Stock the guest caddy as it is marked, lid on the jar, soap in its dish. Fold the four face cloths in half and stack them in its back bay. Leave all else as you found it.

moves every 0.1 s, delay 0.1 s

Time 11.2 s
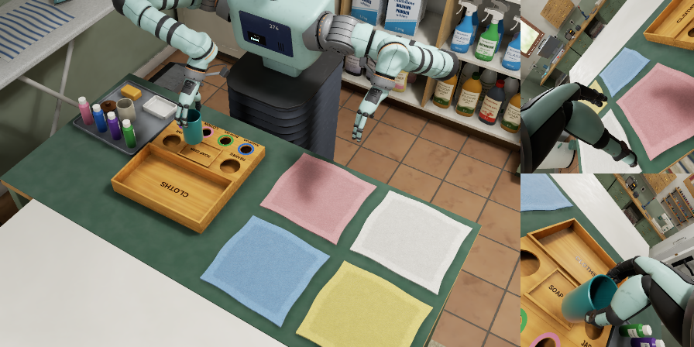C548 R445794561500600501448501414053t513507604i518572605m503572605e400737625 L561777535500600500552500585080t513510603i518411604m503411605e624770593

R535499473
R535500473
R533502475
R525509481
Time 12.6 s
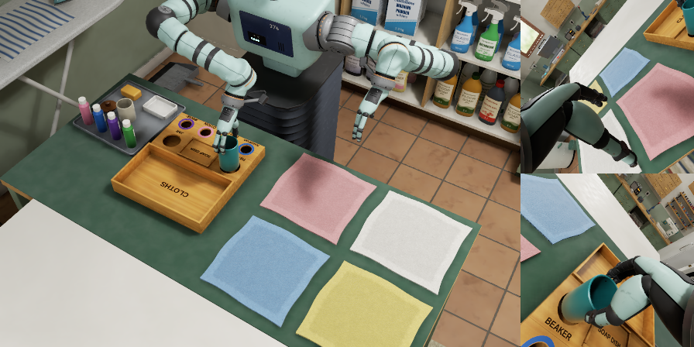C548 R468802544500600500449500414053t513507604i518572605m503572605e421743609 L561777535500600500552500585080t513510603i518411604m503411605e624770593

hold
hold
hold
R500500502
R501501503
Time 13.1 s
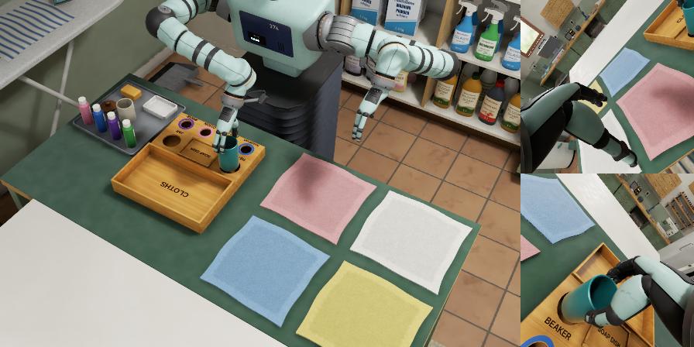C548 R468802545500600500448500414053t513507604i518572605m503572605e421743609 L561777535500600500552500585080t513510603i518411604m503411605e624770593

R501503502
R500506502
R500507502
R500507501
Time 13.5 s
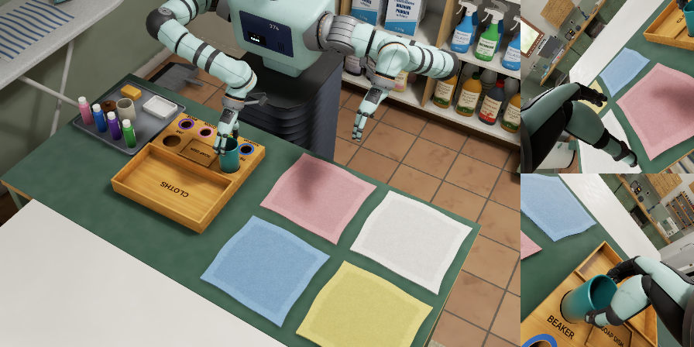C548 R468805545500600500448500414053t513507604i518572605m503572605e421744609 L561777535500600500552500585080t513510603i518411604m503411605e624770593

R500507501t500518499i499489500m501494500
R500507502
R499506502
R499506501
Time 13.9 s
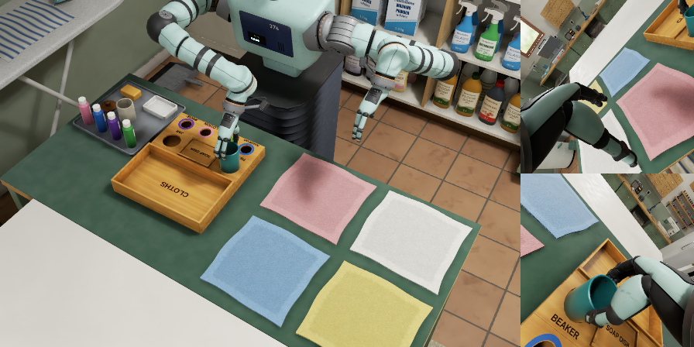C548 R468809545500600500449500414053t512507605i518572606m504573605e421747609 L561777535500600500552500585080t513510603i518411604m503411605e624770593

R500507501
R500506502e501509498
Re500507499
R500500502
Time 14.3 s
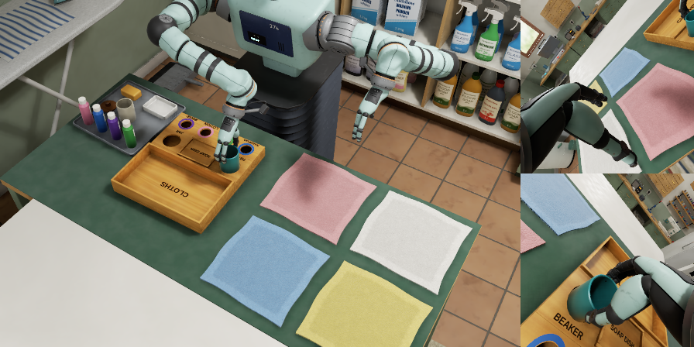C548 R468812545500600500448500414053t512507605i518572606m504573605e421749608 L561777535500600500552500585080t513510603i518411604m503411605e624770593

R500500501
hold
Rt501513499i499491499m501495499
Rt500504500i500497500m500498500
Rt500499500i500501500m500501500
Rt500499500i500502500m500502500
Rt500499500i500502500m500502500
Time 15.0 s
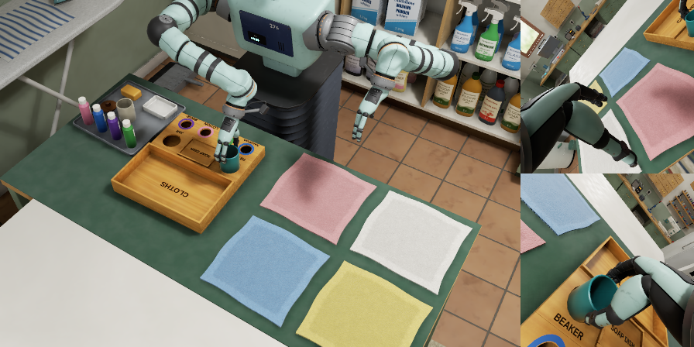C548 R468812545500600500448500414056t512505605i518574605m504574605e421749608 L561777535500600500552500585080t513510603i518411604m503411605e624770593

Rt500498500i500502500m500503500
Rt500494500i500505500m500505500
Rt500491500i500508500m500508500
hold
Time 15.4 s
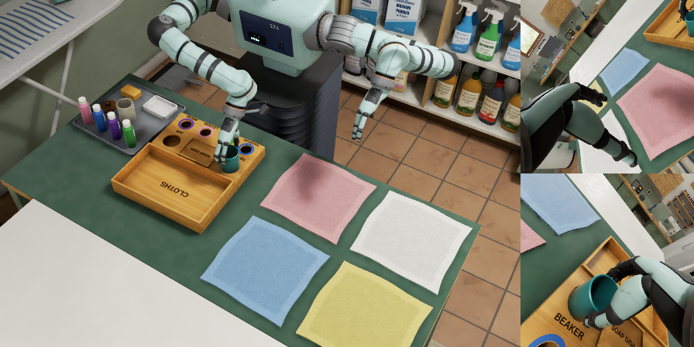C548 R468812545500600500449500414067t512499605i518579605m503579605e421749608 L561777535500600500552500585080t513510603i518411604m503411605e624770593

Rt501496500
hold
hold
R499492502
R499485502
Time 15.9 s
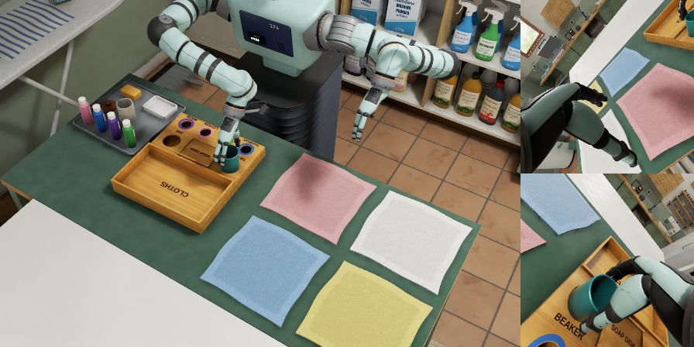C548 R468812545500600500448500414075t513495605i518583605m503583605e421749608 L561777535500600500552500585080t513510603i518411604m503411605e624770593

R499478502
R497474504
R489474510
R479477518
